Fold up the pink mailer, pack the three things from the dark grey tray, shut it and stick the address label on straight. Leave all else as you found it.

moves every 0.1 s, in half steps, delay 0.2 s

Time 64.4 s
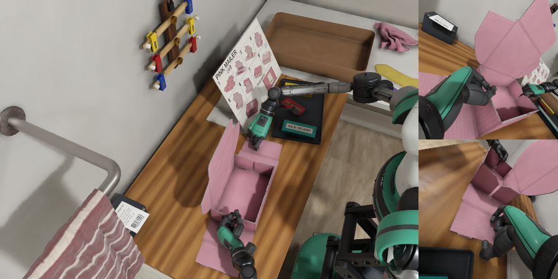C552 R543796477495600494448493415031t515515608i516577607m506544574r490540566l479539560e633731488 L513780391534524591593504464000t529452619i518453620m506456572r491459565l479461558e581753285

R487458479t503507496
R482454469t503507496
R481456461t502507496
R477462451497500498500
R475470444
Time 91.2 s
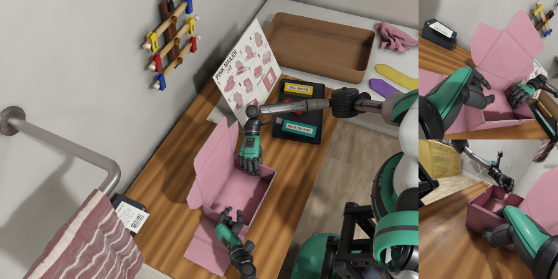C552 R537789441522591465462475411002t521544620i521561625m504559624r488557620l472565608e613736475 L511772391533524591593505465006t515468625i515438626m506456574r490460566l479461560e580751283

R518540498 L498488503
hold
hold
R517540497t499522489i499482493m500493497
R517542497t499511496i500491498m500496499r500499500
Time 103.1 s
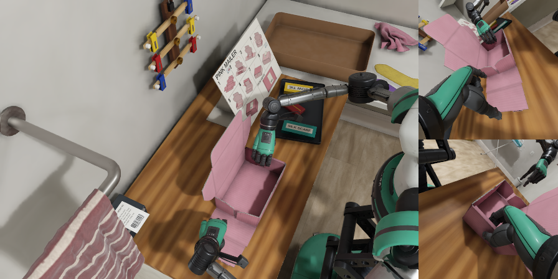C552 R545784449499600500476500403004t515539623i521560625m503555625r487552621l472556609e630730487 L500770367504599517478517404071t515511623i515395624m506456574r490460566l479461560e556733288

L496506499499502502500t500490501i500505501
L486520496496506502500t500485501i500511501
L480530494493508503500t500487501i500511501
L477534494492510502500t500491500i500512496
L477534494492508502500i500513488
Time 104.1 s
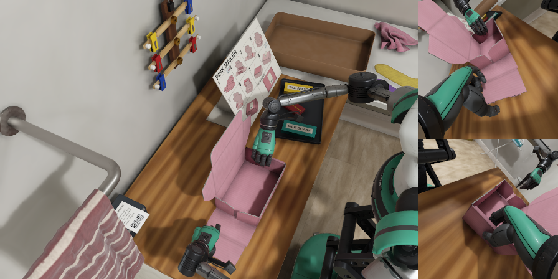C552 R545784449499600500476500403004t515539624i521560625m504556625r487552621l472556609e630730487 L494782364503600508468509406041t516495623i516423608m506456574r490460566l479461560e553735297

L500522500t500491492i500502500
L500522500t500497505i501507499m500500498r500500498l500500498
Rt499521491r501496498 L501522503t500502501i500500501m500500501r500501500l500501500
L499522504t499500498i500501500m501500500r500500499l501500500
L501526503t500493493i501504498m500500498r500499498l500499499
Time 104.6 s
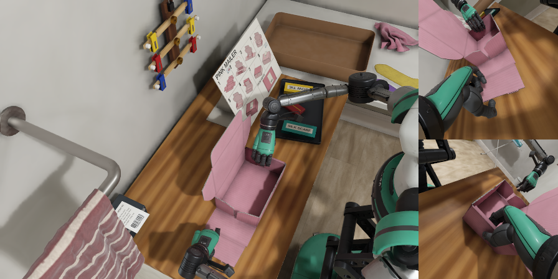C552 R545784449499600500476500403004t515539624i521560625m504556625r487552621l472556609e630730487 L493788364503600508468509406027t516484615i517427607m506456573r490460565l479461559e553736298

L499532502t500499495i500498500m500500501r500499501l500499500
L500532500m500500501r500500501l500500501
L499528502
L501522503
L502518501
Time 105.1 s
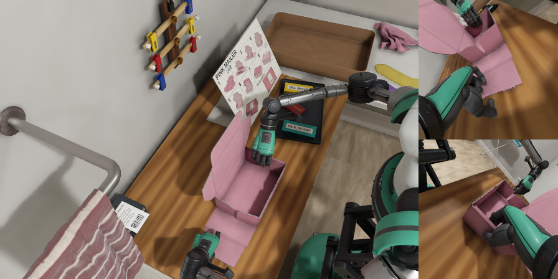C552 R545784449499600500476500403004t515539624i521560625m504555625r488552621l472556609e630730487 L493795364503600508468509406028t516483607i516424608m506456574r490460566l479461560e553738300

L500512500
hold
hold
L506508506
L508506513
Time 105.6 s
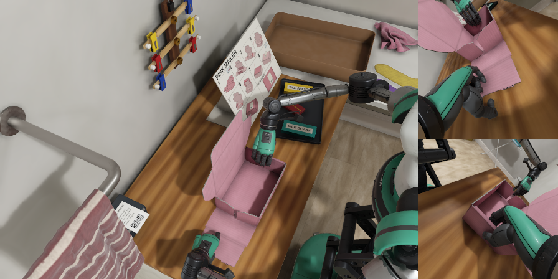C552 R545784449499600500476500403004t515539624i521560625m504555625r488551621l472556609e630730487 L493796364502600508469508405028t516483607i516423608m507456574r490460566l479461560e553738301

Rm501493497r501495497 L510506517
L510506517
L510506517
L510506517
L508506513
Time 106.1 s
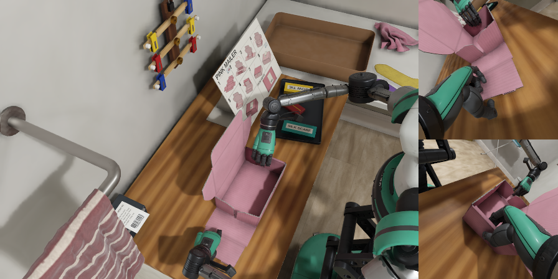C552 R545784449499600500476500403004t515539624i521560625m504555625r488551620l472556609e630730487 L495796367502600508469508405029t516483607i516423608m507456574r490460566l479461560e554739301

L504504508t500500499
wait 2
Lt501499499
hold
L504502505
L504490508
R502510501 L506476509
L507462514t501499499
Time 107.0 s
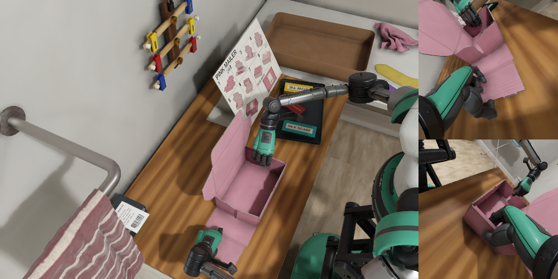C552 R545784449499600500476500403004t515539624i521559625m505555625r488551620l472556609e630729487 L495796368502600508468508405029t516484607i516423608m507456574r490460566l479461560e554739301

L509456518
L514452526t501498499e494488491
L518454534e493488493
L521458541
L525466546t501497499
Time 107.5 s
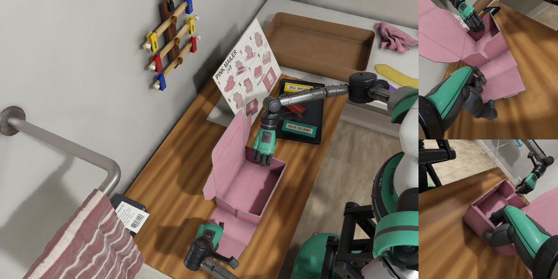C552 R546784449500600500476500403004t515538624i521559624m505555625r488551620l472556609e630729487 L497787371502600508469508405030t516485607i516423608m507456574r490460566l479461560e553737299

L530476552
L531488554t500496498
L526496544
L514498526
L494482494t499500500
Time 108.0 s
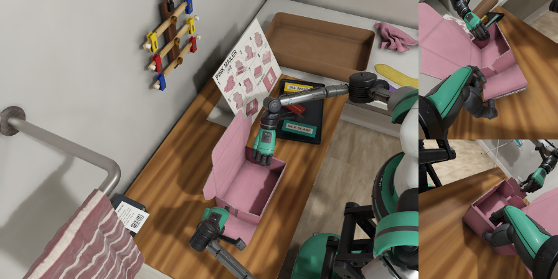C552 R546784450499600500475500403004t515538624i521559624m505555625r488551620l472556609e630730487 L503779382502600508468508405027t517482606i516423608m507456574r490460566l479461560e552737301

L481476468503500499500t499501500
L473480451513504495500
L472488448527506489500t499501500
L472496445534508485500t500502501
L471498447534508485500
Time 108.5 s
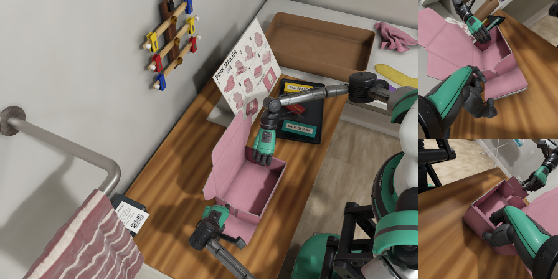C552 R546784450499600500476500403004t515538624i521559624m505555625r488551620l472556609e630730487 L500775377505599514467515407027t516481606i516423608m507456574r490460566l479461560e553736298

L471500447534508485500
L473500451533508486500
L484500470522506493500
hold
L497500501500500500500
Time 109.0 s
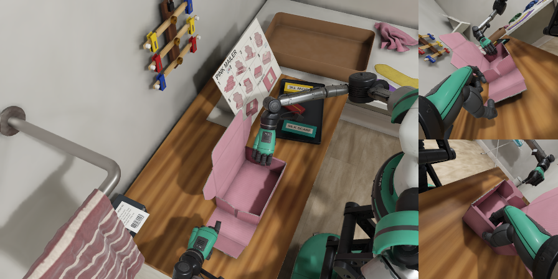C552 R546784450499600500476500403004t515538624i521559624m505555625r488551620l472556609e630730487 L494774364518589542465546419028t516483607i516423608m507456574r490460566l479461560e551736301

hold
hold
L500500500
Lt501502503i500497505m499500504r500500501
Lt502509512i500488514m499497520r500501514l501501504
Lt500519517i502476516m498477542r498490539l501500525
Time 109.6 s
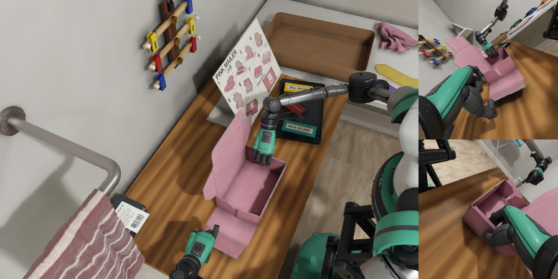C552 R546784450500600500476500403004t515538624i521559624m505555625r488551620l472556609e630730487 L494774364519588543465547419029t516483607i516422609m506457575r490460566l479461560e551736301

Lt497525513i503474510m498445545r497457554l497477546
Lt498519505i505485503m499447530r496436541l492443540
Lt499511499m500463509r499450519l492440520
Lm500483500r501474501l495456498
Lm500491499r501488498l500484495
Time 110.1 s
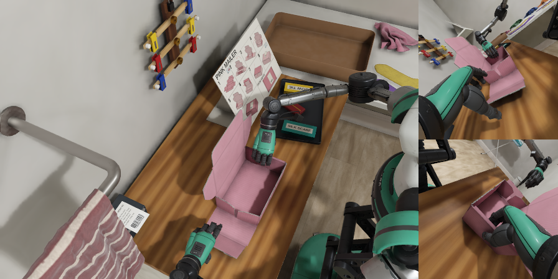C552 R546784450500600500476500403004t515538624i521559624m505555625r488551620l472556609e630730487 L494774364519588543465547419096t515510624i520394624m504403626r486405624l473415609e551736301

Lt500497501i500501500m500501500r500495498l501498499
Lt500488501i500506501m500510500r500503499l501507503
Lt500483501i500511501m500513500r500510499l500509504
Lt500485501i500514501m500512500r500511500l500508503
Lt500487500i500512500m500512500r500511500l500508502
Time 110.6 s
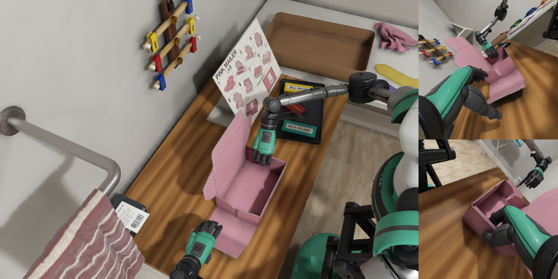C552 R546784450500600500476500403004t515538624i521559624m505555625r488551620l472556609e630730487 L494774364519588543465547419083t515501624i521401625m504405625r488401622l472405607e551736301

Lt500487500i500511500m500512500r500512500l500511501
Lt500488500i500511500m500512500r500512500l500514501
Lt500489500i500512500m500512500r500512500l500513500
Lt500492500i500511500m500505500r500512500l500505500
Lt500498500i500505500m500505500r500505500l500503500
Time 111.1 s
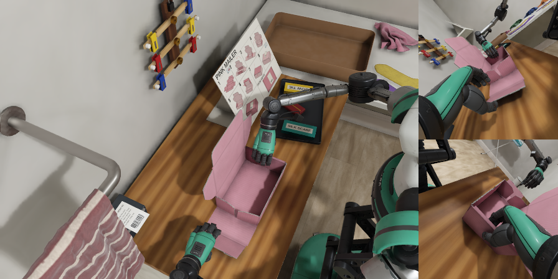C552 R546784450499600500476500403004t515538624i521559624m505555625r488551620l472556609e630730487 L494774364519588543465547419046t515482624i521420626m504423625r487419622l472423609e551736301

Lt500498500i500505500m500503500r500505500l500501500
Lt500498500m500502500
Lt500501500i500501500r500501500
Lt500497500i500503500m500501500r500501500
Lt499500500i500501500
Lt500499500
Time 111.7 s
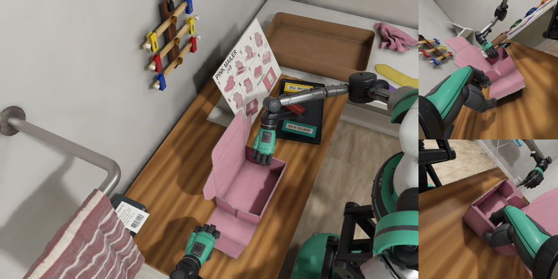C552 R546784450499600500476500403004t515538624i521559624m505555625r488551620l472556609e630730487 L494774364519588543465547419034t515478624i521429626m504428625r488427622l472426609e551736301

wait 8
Rm500495498
L498504489508504496500
L496510471518508491500
L498516470521508490500
L502518482517506492500
L507520500511504495500
L508518510505502496500
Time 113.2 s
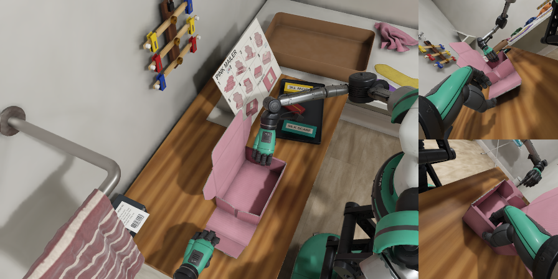C552 R546784449500600500476500403004t515538624i521559624m504555625r488551620l472556609e630730487 L494775360524583551464556426034t515477624i521429626m504429625r488428622l472426609e549735305

L510522517
L513522521
L513522523
L510522524
L512522522501500498500
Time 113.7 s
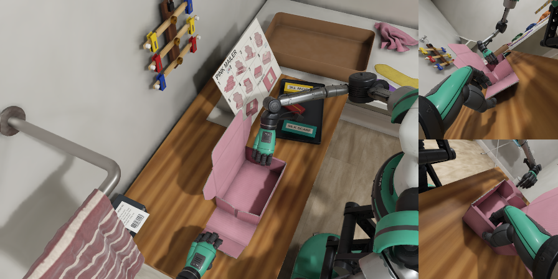C552 R546784450500600500476500403004t515538624i521559624m504555625r488551620l472556609e630730487 L496780362528579554464561429034t515477624i521429626m504429625r488428622l472426609e549736309

L512522522
L509516518
hold
hold
hold
